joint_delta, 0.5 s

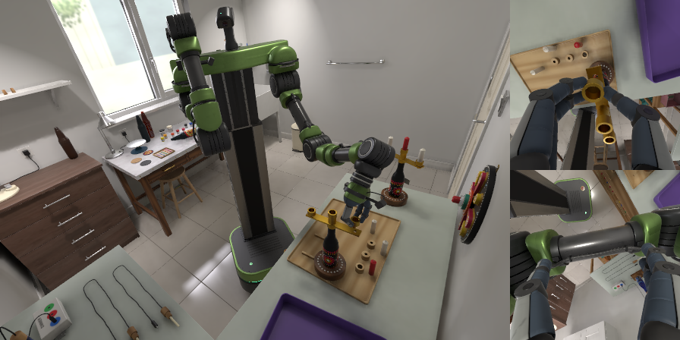R joints -5 78 127 -3 115 2, 276 -199 1448, 0 0 -100, 100 0 0, 126, tips 0 -75 146, 12 74 147, -12 74 147. L joints 2 49 69 38 -103 119, 731 181 1069, -1 3 -100, 29 -96 -3, 20, tips 0 18 144, 12 -20 146, -12 -19 146. Torso joints 643. Base. Camera 1209 -219 1662, -83 17 -53, 28 95 -13

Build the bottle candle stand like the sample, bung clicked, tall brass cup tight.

L493503481478514486485t500481492i500519493m500518493 B500500500
